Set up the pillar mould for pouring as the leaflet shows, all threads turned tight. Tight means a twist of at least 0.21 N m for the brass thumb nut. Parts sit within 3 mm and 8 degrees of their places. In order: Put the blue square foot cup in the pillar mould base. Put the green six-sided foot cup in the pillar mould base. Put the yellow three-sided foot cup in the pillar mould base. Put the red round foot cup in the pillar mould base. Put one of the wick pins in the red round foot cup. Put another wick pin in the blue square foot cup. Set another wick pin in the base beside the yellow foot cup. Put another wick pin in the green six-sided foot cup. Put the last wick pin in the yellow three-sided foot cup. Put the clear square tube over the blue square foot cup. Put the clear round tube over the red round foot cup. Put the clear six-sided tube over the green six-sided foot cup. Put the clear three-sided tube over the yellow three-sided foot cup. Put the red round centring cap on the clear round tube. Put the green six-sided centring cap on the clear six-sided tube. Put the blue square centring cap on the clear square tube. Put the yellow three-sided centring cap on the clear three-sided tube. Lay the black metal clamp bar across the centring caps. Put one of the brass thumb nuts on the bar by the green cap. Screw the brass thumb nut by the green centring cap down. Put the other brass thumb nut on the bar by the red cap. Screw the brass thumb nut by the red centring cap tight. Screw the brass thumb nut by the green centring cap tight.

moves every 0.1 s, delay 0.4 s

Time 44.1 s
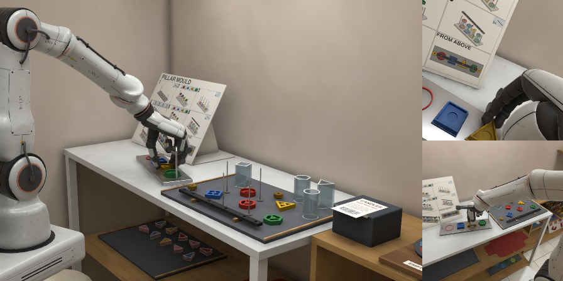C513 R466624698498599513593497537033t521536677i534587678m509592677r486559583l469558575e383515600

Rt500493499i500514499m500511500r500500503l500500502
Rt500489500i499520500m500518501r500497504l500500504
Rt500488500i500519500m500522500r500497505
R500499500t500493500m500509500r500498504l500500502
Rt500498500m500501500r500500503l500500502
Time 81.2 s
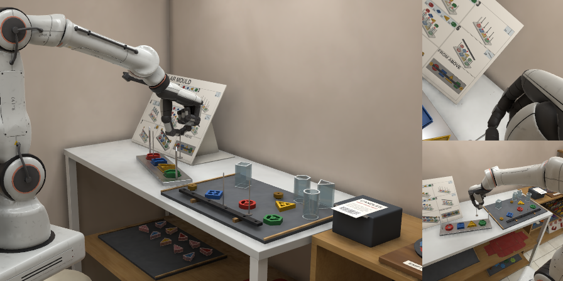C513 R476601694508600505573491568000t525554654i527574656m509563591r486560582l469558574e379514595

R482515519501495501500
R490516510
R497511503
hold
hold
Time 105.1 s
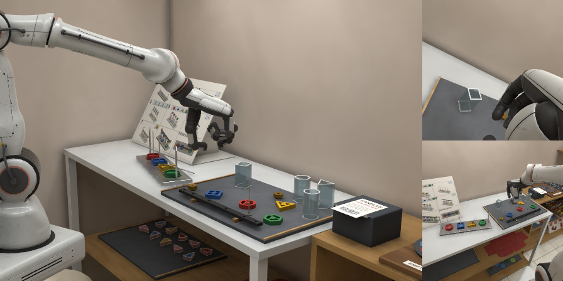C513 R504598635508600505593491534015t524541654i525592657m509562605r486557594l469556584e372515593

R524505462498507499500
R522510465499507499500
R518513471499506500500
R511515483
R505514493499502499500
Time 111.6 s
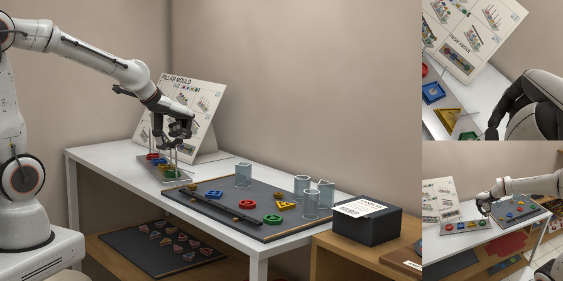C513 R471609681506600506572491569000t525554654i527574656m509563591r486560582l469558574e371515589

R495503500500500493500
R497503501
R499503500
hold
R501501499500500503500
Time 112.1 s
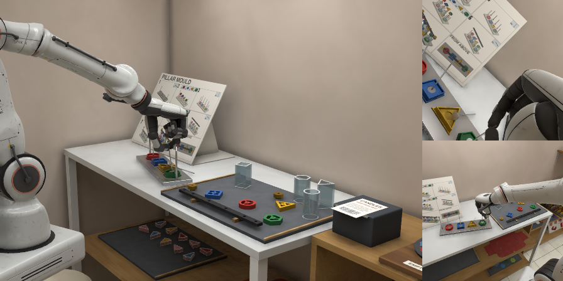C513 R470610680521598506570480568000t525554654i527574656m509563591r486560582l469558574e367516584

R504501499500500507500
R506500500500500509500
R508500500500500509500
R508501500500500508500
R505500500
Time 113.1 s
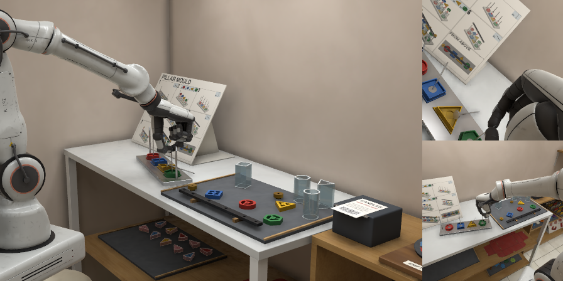C513 R472612681508599506572490569000t525554654i527574656m509563591r486560582l469558574e372515589

Rt500498500i500501500
Rt500498500i500502500
Rt500497500i500503500
Rt500495500i499507500m500499502r500499502l500499502
Rt500494500i499510500m500499508l500500504
Rt500497500i499508500m500500509r500496505l500500505
Ri499504500m499500509r500498508l500500505
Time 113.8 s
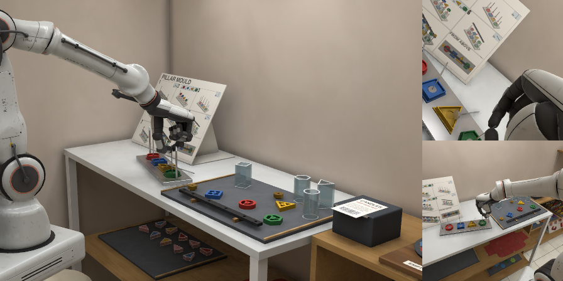C513 R472612681509599506572490569000t525552655i527576657m509563591r486560582l469558574e372515589

Rm499500507
Rr500501505l500500502
Rm500500503r500500503l501500502
Rr500500503
Rl501499501
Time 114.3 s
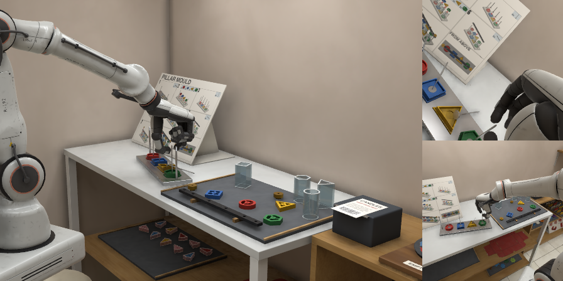C513 R472612681509599506572490569006t524546655i525586657m509562601r486556589l469558580e372515589

Rl500499501
Rl500499501
R500498500
R500488500l501499501
R501477500500499501500
R503475502501495504500l501499501
R506480506501490507500
R509487509501486509500
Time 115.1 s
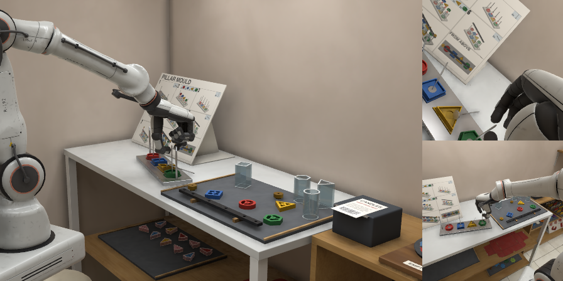C513 R472611681509599506572490569006t524547655i525587657m509561605r486557594l469557583e372515589

R510494510502485510500
R510498510503485510500
R510499510503484510500
R510500510502484510500
R510501510502485510500
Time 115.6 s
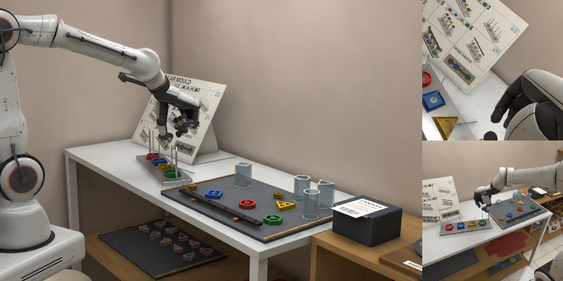C513 R474601683499600508563495578006t524547655i525587657m509561605r486557594l470555584e375514593

R510501510502485510500
R510501510502484510500
R509502510502485511500
R509503510502485511500
R508507510502486510500
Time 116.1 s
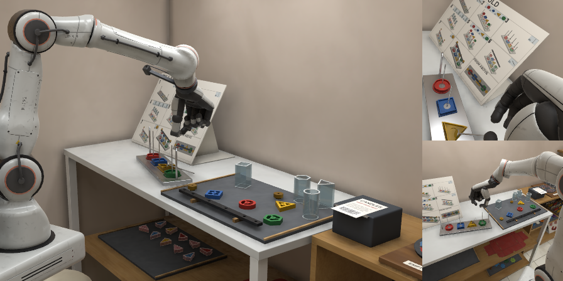C513 R478600689479598508538501593006t524547655i525587657m509562605r486557594l470555584e395516604

R508512510502486509500
R507522509501487508500
R506530508501489507500
R503535505501493506500
R501534502501496503500
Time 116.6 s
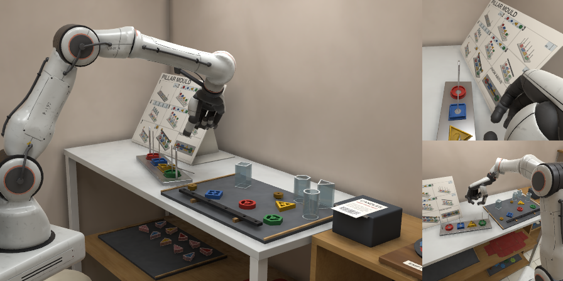C513 R482601695460592502509502600006t524547655i525587657m509562605r486557594l470555584e418526615

R500529501
R499521500500500500500
R499511499
R499503499
hold
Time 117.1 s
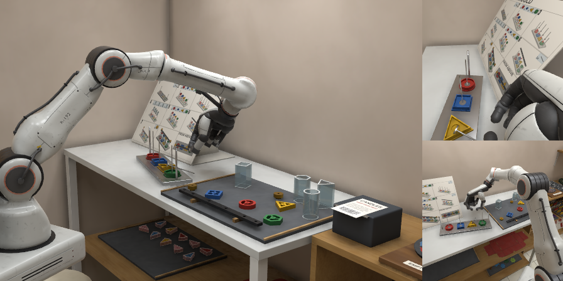C513 R485617698450587496491500600006t524547655i525587657m509562605r486557594l470555584e434540623

hold
hold
hold
hold
R499498499
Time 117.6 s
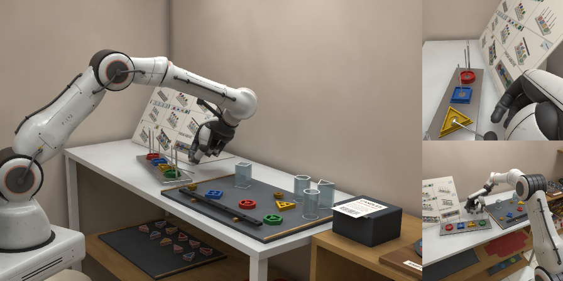C513 R485623698450587496491500600006t524547655i525587657m509562605r486557594l470555584e436542624

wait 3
R499508500
R499516500
R499518499
R499516499
R500515499
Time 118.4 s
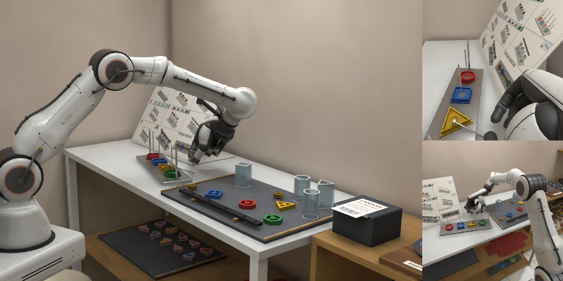C513 R485623698450587496491500600006t524547655i525587657m509562605r486557594l470555584e435541624

R499513500
R499507499
R499502499
hold
hold
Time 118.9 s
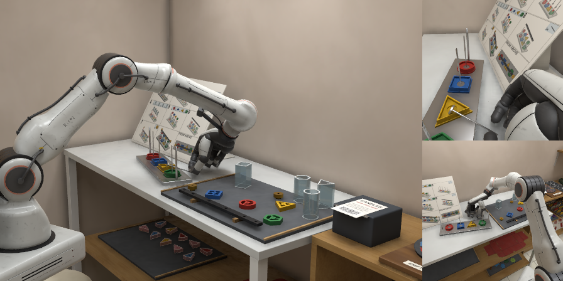C513 R485633698450586496491500600006t524547655i525587657m509562605r486557594l470555584e438544625

Rt500505500i501495500
hold
Ri501495500
Rt499503500i500495500
Ri500495500
Rt499503500i500495500
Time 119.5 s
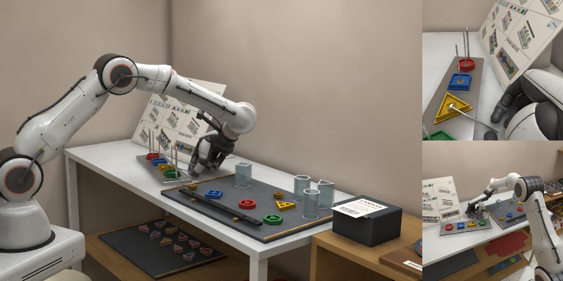C513 R485634698450587496491500600003t525549655i526584657m509562605r486557594l470555584e438544625

Rt500503500i501495500
Rt500504500i500496500
R499499500t500504500
R499497500t500504500
R499494500t500500499i500498499
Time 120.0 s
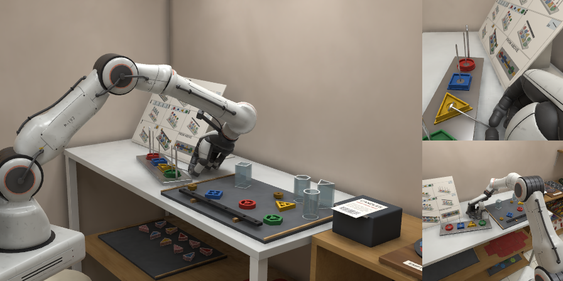C513 R485634698450587496491500600000t524554655i526578657m509562605r486557594l470555584e438544625

R499491499t500500499i501497498m500500498r500501497l500500498
R499490499t500501499i501496498m500500496r500500496l500500497
R500490500m500500495r500500496l500500496
R500489500m500500496r500500496l501501497
R499488500m500500496l500501497
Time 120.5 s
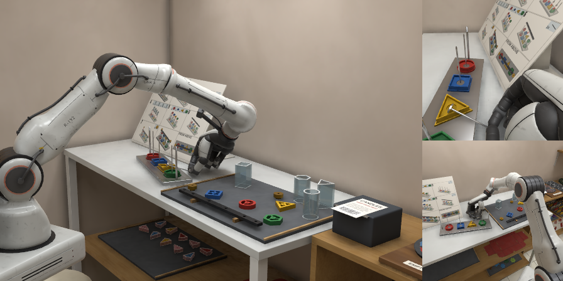C513 R485632698450587496491500600000t524557654i526575657m509562605r486557594l470555584e438544625

R499488499r499501497
R499488499m500501498l500501498
R499490499m500501498r499502498
hold
R499498500r500501498
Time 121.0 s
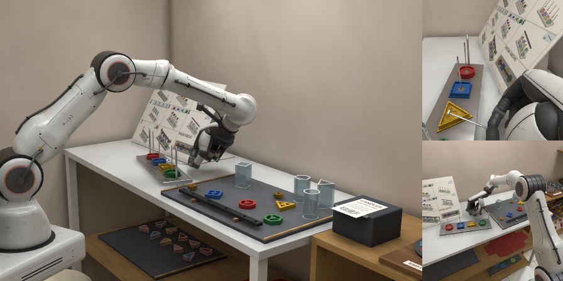C513 R485627698450587496491500600000t524556655i527573657m509562598r486557588l470557579e436542624

Rt501503499m500500499l501500499
hold
R499493499m500500499
R499482500i500497499m500500499r500501499l500500499
R500472500
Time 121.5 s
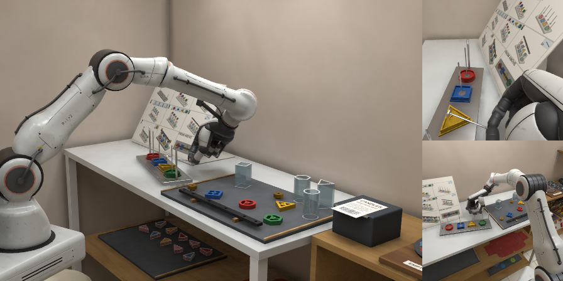C513 R485624698450587496491500600000t524556655i527573657m509563596r486559585l469557578e436541624

R499468499t501503498m500500499r500501499
R500466499m500500499r500500499
R500465499
R500463498499500499500t501504498m500500498r500500498l501501499
R500463497499501498500
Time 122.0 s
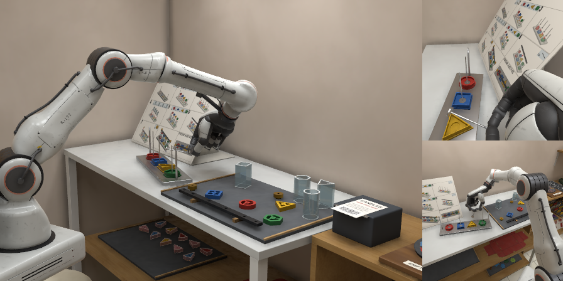C513 R485616698450587496491500600000t524556655i527573657m509563595r486559584l469558576e434540623

R500463495499501497500r500501498l500501499
R501462492498502496500m500500499l500500499
R503468488496503493500
R505480484495505489500
R506492482495505487500
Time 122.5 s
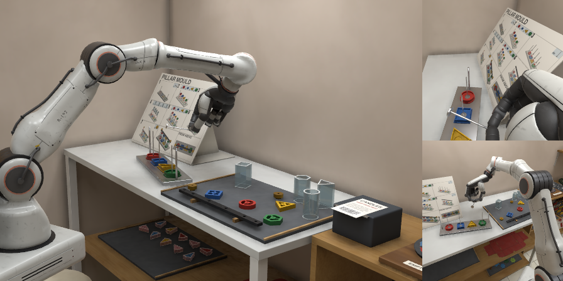C513 R485596697453588496492501600000t524556655i527573657m509563593r486559582l470558575e431536621

R506497481495505487500
R506499481495506487500
R506499481494506486500
R506499481494506486500
R506500482495505486500
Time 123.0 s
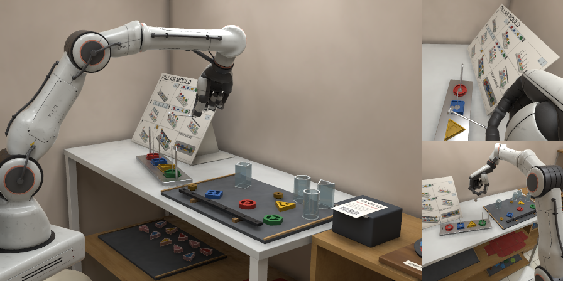C513 R489585689468594492501509600000t524556655i527573657m509563592r486560582l469558574e422529616

R506500481495505486500
R506500481494506486500
R506500482494506486500
R506500482494505486500
R506500481494505486500
